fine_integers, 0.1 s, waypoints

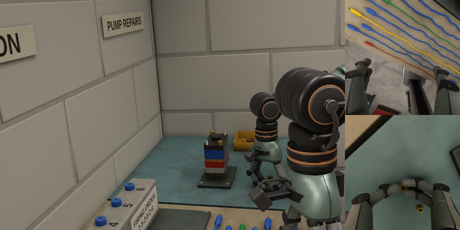R 379 -310 4, 0 0 -100, 52 -85 0, 2, tips 0 -12 129, 12 7 131, -12 8 131. L 545 237 162, 0 0 -100, 0 -100 0, 126, tips 0 75 145, 12 -74 147, -12 -74 147. Base. Camera 789 687 521, -15 -95 -26, -98 18 -8
37858,-31023,438,30210,8566,-84,235,0,-1178,12875,1151,739,13075,-1151,796,13065,54516,23730,16232,-31399,0,32,12610,0,7515,14544,1151,-7409,14653,-1152,-7409,14653,0,0,0

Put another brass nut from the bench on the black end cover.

37808,-31077,1173,30213,8566,-86,0,0,-935,12695,1152,531,12919,-1152,503,12866,54500,23649,16235,-31402,0,15,12610,0,7516,14543,1152,-7410,14652,-1152,-7410,14652,-63,20,-1
